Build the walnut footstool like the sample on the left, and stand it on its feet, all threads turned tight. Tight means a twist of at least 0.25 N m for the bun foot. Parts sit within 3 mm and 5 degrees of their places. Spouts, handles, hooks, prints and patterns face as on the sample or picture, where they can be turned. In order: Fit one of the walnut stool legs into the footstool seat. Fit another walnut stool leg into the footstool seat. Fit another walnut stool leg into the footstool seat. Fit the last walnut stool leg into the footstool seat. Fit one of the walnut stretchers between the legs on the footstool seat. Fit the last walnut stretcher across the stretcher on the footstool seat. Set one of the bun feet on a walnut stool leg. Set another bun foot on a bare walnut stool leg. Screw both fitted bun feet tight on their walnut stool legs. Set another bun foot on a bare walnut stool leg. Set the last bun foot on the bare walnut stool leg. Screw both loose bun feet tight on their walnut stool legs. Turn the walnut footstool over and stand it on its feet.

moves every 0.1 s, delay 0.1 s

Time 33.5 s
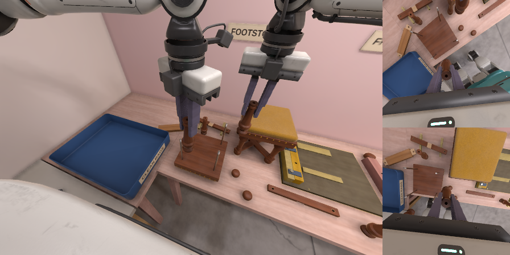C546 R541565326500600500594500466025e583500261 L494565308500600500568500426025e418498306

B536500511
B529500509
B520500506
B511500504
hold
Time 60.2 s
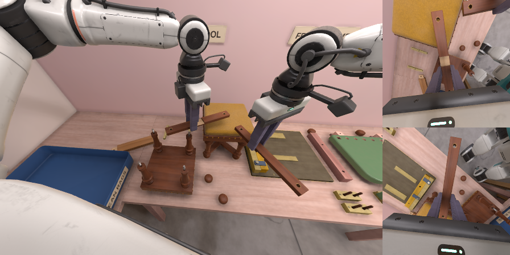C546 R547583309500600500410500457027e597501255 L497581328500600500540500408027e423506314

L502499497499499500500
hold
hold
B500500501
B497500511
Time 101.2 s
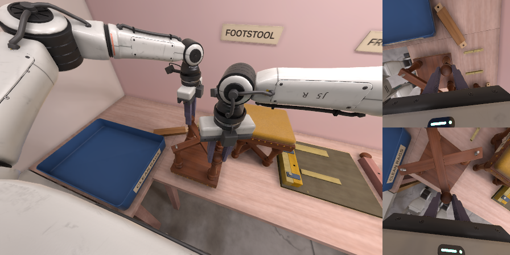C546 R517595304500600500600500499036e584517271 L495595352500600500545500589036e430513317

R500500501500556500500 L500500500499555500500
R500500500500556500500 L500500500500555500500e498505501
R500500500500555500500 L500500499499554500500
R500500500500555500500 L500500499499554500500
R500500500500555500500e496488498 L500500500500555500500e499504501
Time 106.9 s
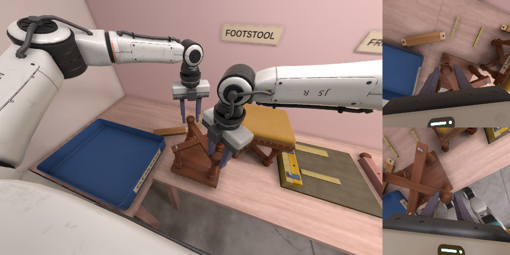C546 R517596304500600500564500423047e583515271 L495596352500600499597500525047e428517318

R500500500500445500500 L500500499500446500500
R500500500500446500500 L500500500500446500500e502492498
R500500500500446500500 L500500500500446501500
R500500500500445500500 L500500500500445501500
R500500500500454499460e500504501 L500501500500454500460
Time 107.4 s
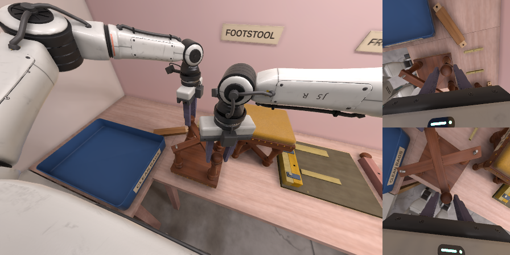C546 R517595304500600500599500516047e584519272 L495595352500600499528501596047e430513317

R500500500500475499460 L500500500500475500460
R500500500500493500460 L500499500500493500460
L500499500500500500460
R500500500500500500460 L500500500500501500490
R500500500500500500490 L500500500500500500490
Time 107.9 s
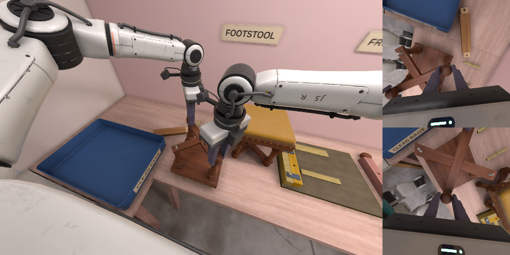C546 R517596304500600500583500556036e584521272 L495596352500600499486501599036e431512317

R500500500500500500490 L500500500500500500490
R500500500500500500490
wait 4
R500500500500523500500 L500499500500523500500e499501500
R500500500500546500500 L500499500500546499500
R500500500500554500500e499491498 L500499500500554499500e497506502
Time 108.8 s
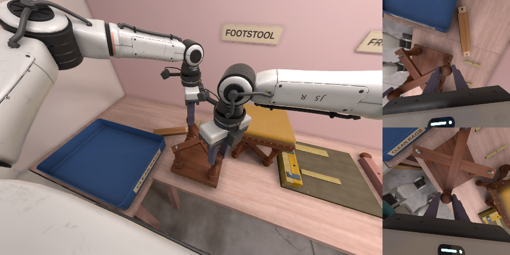C546 R517596304500600500590500544036e584520272 L495596352500600499499501600036e430512317

R500500500500555500500 L500499500500554499500
R500500500500555500500 L500499500500555500500e498505501
R500500500500552500500 L500499500500552500500
R500500500500539500500 L500499500500539499500
R500500500500526500500 L500499500500526500500
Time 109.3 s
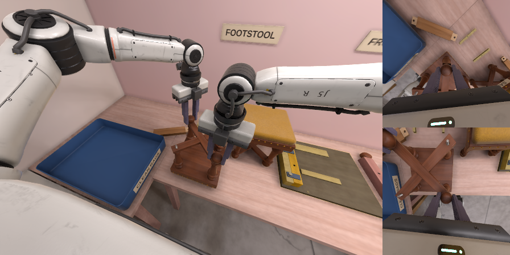C546 R517595304500600500585500447036e583516271 L495596352500600500585501553036e429516318

R500500500500519500500 L500499500500519500500
R500500500500518500500 L500499500500518500500e500500500
R500500500500518500500 L500499500500518500500
R500500500500520500500e498493499 L500499500500520500500
R500500500500533500500 L500499500499533500500
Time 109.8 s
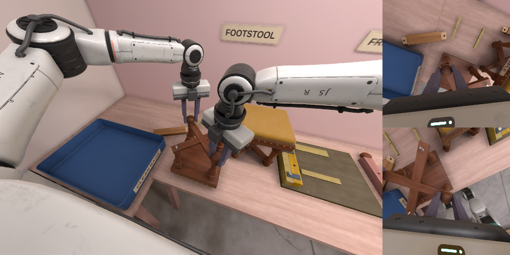C546 R517595304500600500556500417036e583514271 L495596352500600500599500515036e429517318

R500500500500547500500 L500499500499547499500e500503501
R500500500500553500500 L500499500500553499500
R500500500500554500500 L500499500500555499500
R500500500500555500500e495488497 L500499500500555499500e498505502
R500500500500553500500 L500499500499552499500
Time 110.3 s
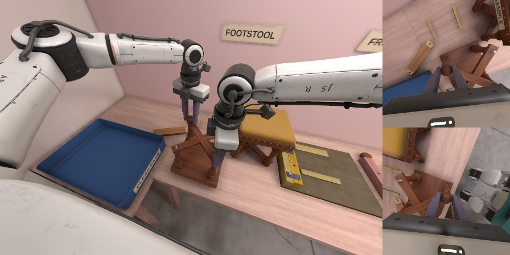C546 R517596304500600500476500403036e581510270 L495596352500600500577500436036e428520319

R500500500500539500500 L500499500499539500500
R500500500500525500500 L500499500499525500500
R500500500500519500500 L500499500499519500500
R500500500500518500500 L500499500499518500500e501499500
R500500500500518500500 L500499500499518500500
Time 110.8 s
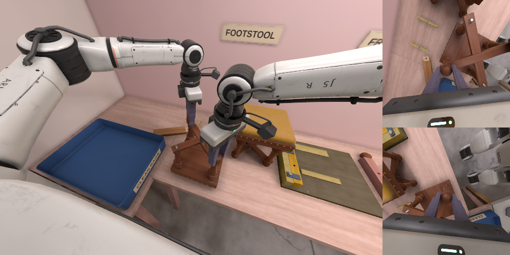C546 R517596304500600500420500440036e579505269 L495596352500600500520500402036e428522319

R500500500500521500500 L500499500499521500500
R500500500500533500500 L500499500499533500500
R500500500500544500500e493487496 L500499500499544500500e499502500
R500500500500538500500 L500499500499538500500
R501500500500526500500 L500499500499526500500
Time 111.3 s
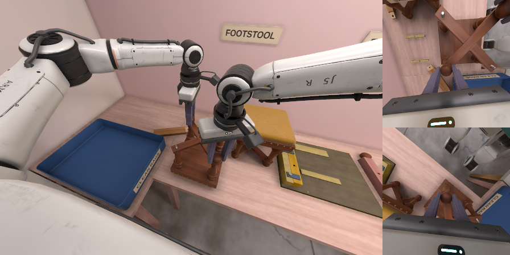C546 R517596304500600500400500491036e577501268 L495596352500600500465500406036e427523319

R501500500500519500500 L500499500499519500500
R501500500500518500500 L500499499499518500500
R500500500500518500500 L499499499499518500500
R500500500500520500500 L499499500499520500500e501499500
R501500500500533500500 L500499500499533500500
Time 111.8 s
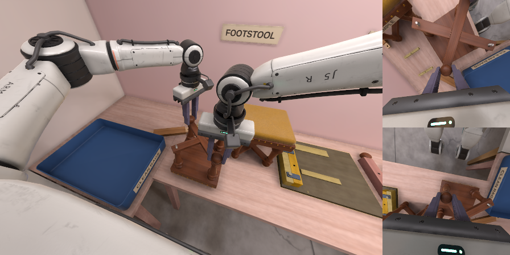C546 R517596304500600500405500532036e575498267 L495596352500600500431500428036e427524319

R501500500500547500500 L500499500500547500500
R501500500500553500500 L500499500500553500500e501503501
R500500500500552500500 L500499500500552500500
R500500500500540500500 L500499500500540500500
R500500500500526500500 L499499500500526500500e500499500
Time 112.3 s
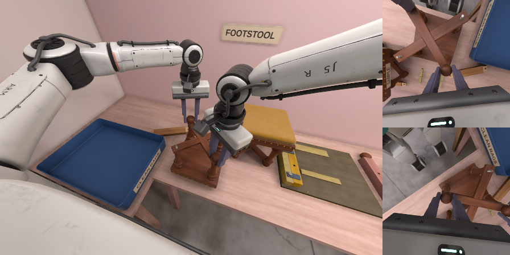C546 R517596304500600500459500591036e570492265 L495596352500600500400500502036e427525319

R501500500500519500500 L500499500500519500500
R501500500500518500500 L500499500500518500500
R501500500500518500500e492492496 L500499500500518500500
R500500500500520500500 L500499500500520500500
R500500500500533500500 L499499500500533500500
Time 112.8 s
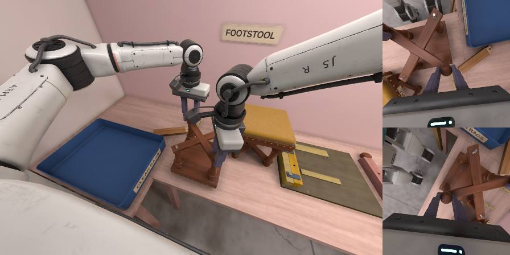C546 R517596304500600500500500600036e566489263 L495596352500600499410500543036e427526319

R500500500500543500500 L500499500500543500500e500500500
R501500500500530500500 L500499500500530500500
R501500500500511500500 L500499500500511500500
hold
hold
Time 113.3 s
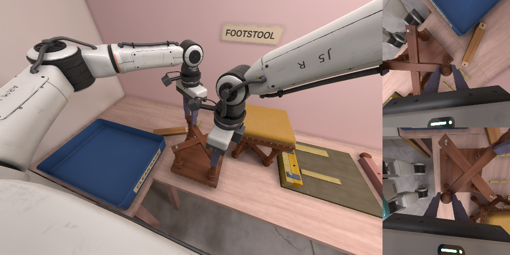C546 R517596304500600500548500588036e561485261 L495596352500600500441500581036e427526320

R500500500500499500511 L500499500500500500511
hold
hold
hold
hold
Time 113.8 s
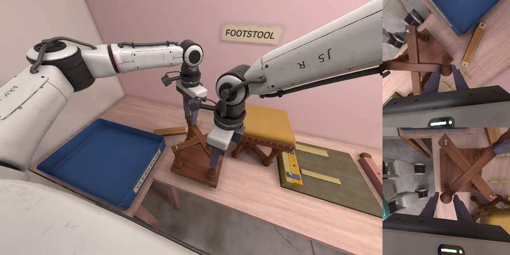C546 R517596304500600500548500588047e561485261 L495596352500600500441500581036e427526319

hold
hold
hold
R500500500500497500500 L500500499500497500500
R500500500500479500500 L500501499500479500500
R500500499500459500500 L500500500500459500500
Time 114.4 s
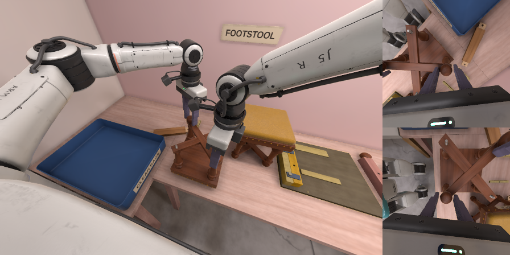C546 R517596304500600500546500589047e561485261 L495596352500600500440500580047e427526319

R500500500500450500500 L500500500500451500500e501497500
R500500500500449500500 L500500500500449501500
R500500500500449500500 L500500500500449501500e501495499
R500500500500449500500 L500500500500449500500
R500500500500449500500 L499500500500449500500
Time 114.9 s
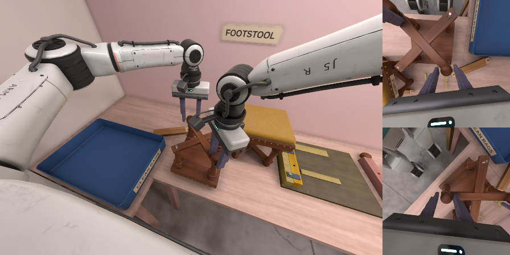C546 R517596304500600500461500592047e569492265 L495596352500600500400500505047e427525319

R500500500501449500500 L500500500500450500500e500495499
R500500500501449500500 L500500500500450500500
R500500500500449500500 L500500500500449500500
R500500500500449500500 L500501500500449500500e501497500
R500500500500449500500 L500500500500449501500
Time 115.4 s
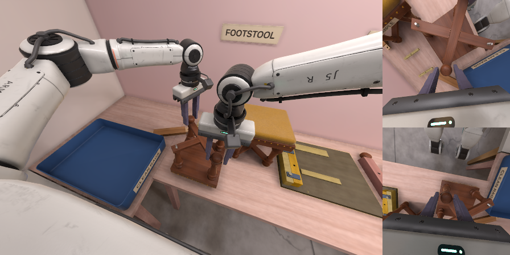C546 R517596304500600500402500519047e576500268 L495596352500600500439500421047e427523319

R500500500500449500500 L500499499500449501500
R500501500500453500460 L500500500500453500460e500496499
R500501500500471500460 L500500500500471500460
R500500500500490500460 L500500500500490500460
hold
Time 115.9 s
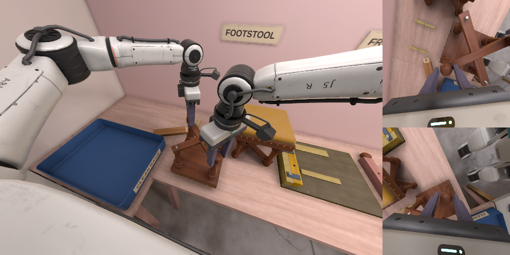C546 R517596304500600500420500440047e580506269 L495596352500600500517500401047e428521319

R500500500500500500463 L500500500500500500490
L500500500500500500490
L500500500500500500490
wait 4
R499500500500522500500e495493499 L500501500500522500500
R499500500500543500500 L500502500500543500500
R499500500500550500500 L500502500499550500500
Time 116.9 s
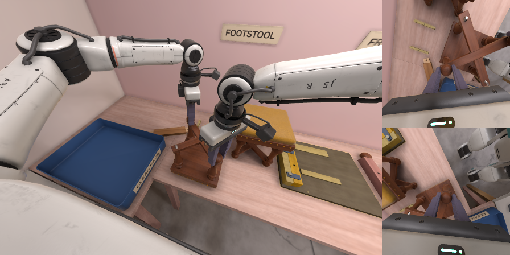C546 R517596304500600500413500450035e579505269 L495596352500600500506500400036e428522319

R499500500500550500500 L500502500499551500500e499503500
R499500500500551500500 L500502500499551500500
R499500500500549500500e489485496 L500502500499548500500
R499500500500536500500 L500502500499537500500
R500500500500524500500 L500502500500525500500
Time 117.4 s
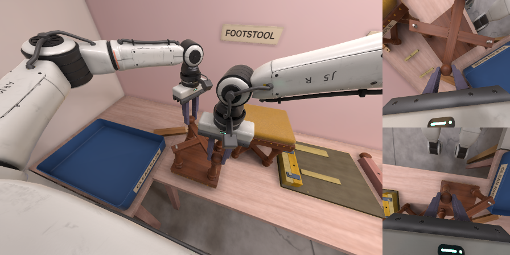C546 R517596304500600500409500541035e575498267 L495596352500600500423500436036e427524319

R500500501500519500500 L500502500500519500500
R500500500500495500500 L500500500500495500500
hold
hold
hold
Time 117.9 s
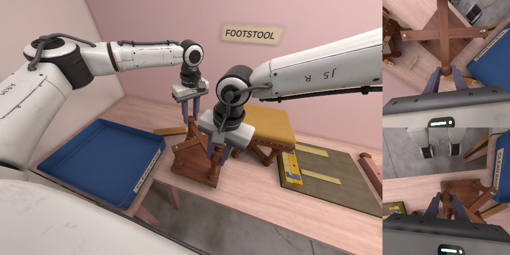C546 R517596304500600500416500554035e574497267 L495596352500600500414500450036e427525319

hold
L500500500500519500500
L500500500500540500500e500500500
L500500500500549500500
R500500500500500500500 L500500500500498500500
L500500500500477500490
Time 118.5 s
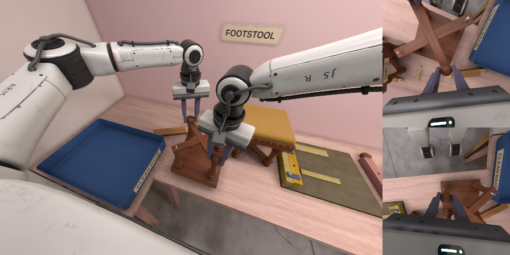C546 R517596304500600500416500554035e574497267 L495596352500600500400500493037e427525319

L500500500500491500490
L500500500500500500490
hold
hold
R500500500500505500500 L500500500500505500500
R500500500500512500500 L500500500500512500500
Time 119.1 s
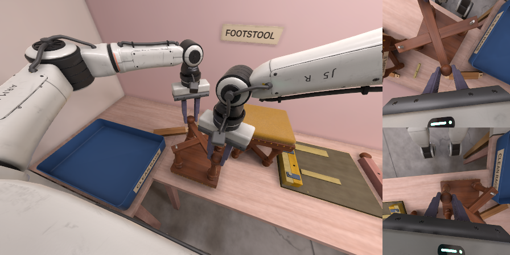C546 R517596304500600500416500554035e574497267 L495596352500600500404500473036e427526319

R500500500500516500500 L500500500500518500500
R501500500500518500500 L500500499500519500500
R501500500500518500500 L500500499500519500500e500499500
R501500500500518500500 L499500499500518500500
R501500500500513500500 L499500500500513501500
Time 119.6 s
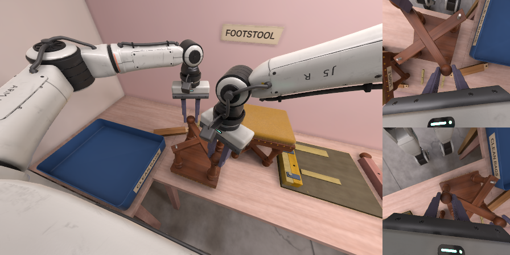C546 R516596304500600500435500576035e572495266 L495596352500600500400500502037e427526319

L499500500
hold
L499500500500501500500
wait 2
L499500500499505500500
L499500500499511500500
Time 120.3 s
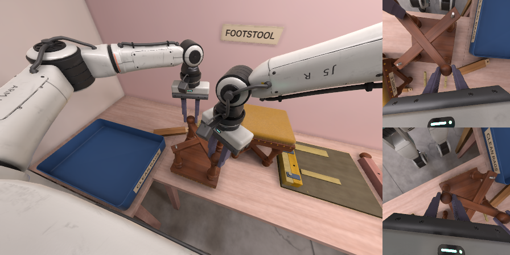C546 R516596304500600500440500580035e572495266 L495596352500600500401500510036e427526319

L499500499500514500500
L499500499500515500500
L499500499500517501500
L499500499500517501500e502497500
R501500500500502499500 L499500500500512500500
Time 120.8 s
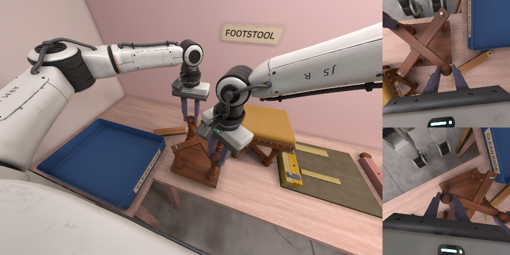C546 R516596304500600500440500580035e572495266 L495596352500600500405500532037e427527320

L499500500500506500500
hold
hold
R501500500500502500522 L499500500500502500522
hold
L499500500500501501500
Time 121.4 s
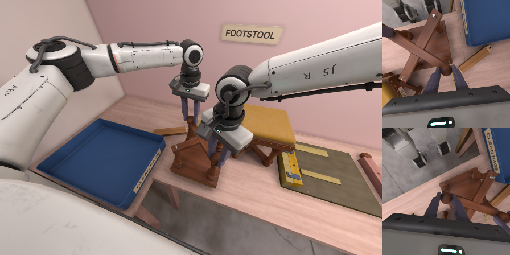C546 R516596304500600500440500580035e572494266 L495596352500600500409500541036e427526319

hold
hold
hold
hold
hold
R501486500500499500500 L500486500500494499500
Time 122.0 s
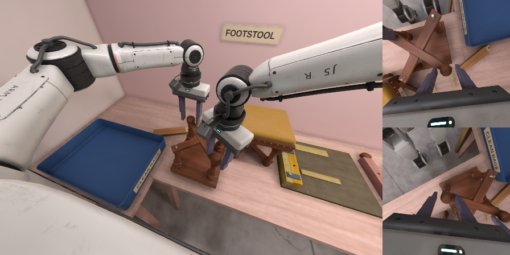C546 R517596304500600500442500581057e572494266 L495596352499600500409500542058e427526320

R504474498500497500500 L498474501500487499500
R520476492500495500500 L488476503500476500500
R537486486500492500500 L478487505500466501500
R546493483500491500500 L471494506500462500500e478494495
R548496481500491500500 L469497507500461500500e477494494
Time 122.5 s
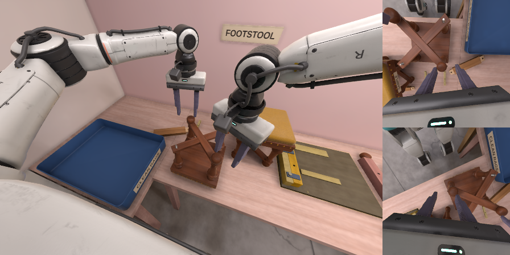C546 R528587300500600501434499575057e585490256 L488587354500600500400500501058e420522318

R548497481499491500500 L469497507500461500500
R549497482499491500500 L469498507500461500500
R549497482500491499500 L469498507500461500500
R548497481500491499500e532507463 L469497507500461501500e481497492
R548497481499491499500e531512462 L469497507500460501500e482496492
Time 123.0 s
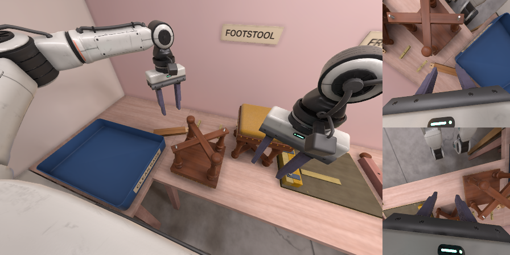C546 R552585291499600501423499564057e604493241 L472586357501600500421500439058e410522314

R549497482499490499500e533523461 L469498507500460500500e482499492
R549497482499490499500e531528460 L469498507500461500500e483500492
R549497482500491499500e527532460 L469498507500461500500e484500492
R549496482500491499500 L470498507500461500500e485500492
R549497482499491499500 L470497507500461500500e486500492
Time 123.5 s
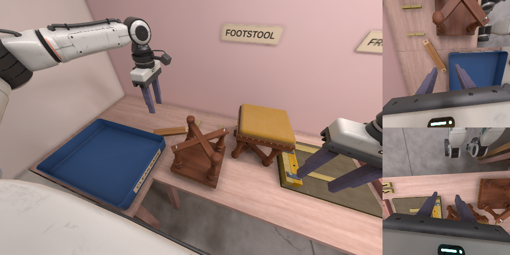C546 R579583281499600501413499549057e621506218 L455584361500600500485500401058e400521310

R549496483499491499500 L469497507500461501500e487501492
R549496482500491499500 L468498507500461501500e488501492
R549496482500491499500 L469498507500461500500e489501493
R550497482500491499500 L470497506500461500500e490499493
R550496483499491499500 L469498507500461500500
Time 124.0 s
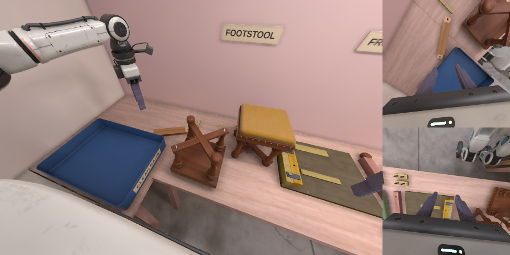C546 R606581270499600501406499533057e627519198 L438583365500600500556500417058e393521305

R550496482499491499500 L469498507500461500500
R550496483500491499500 L469498507500461500500
R550496483500492499500 L470498507500462501500
R550496482500492498500 L472498507500464501500
R550496482500491498500 L475498506500467500500
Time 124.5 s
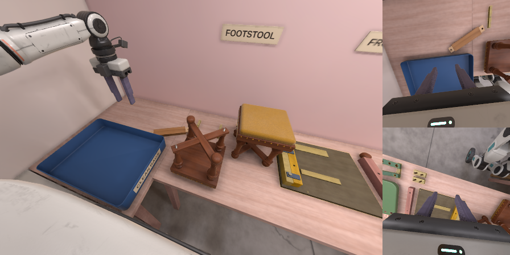C546 R632580260499600500401499516057e627529187 L421581368500600500597500477058e388522302

R550496483499491499500 L480498504500475500500e497498497
R550496483499491499500 L486499503500483500500e499497499
R547496484500491499500 L493499502500491500500
R543496485500492498500
R534496489500494498500 L500500500
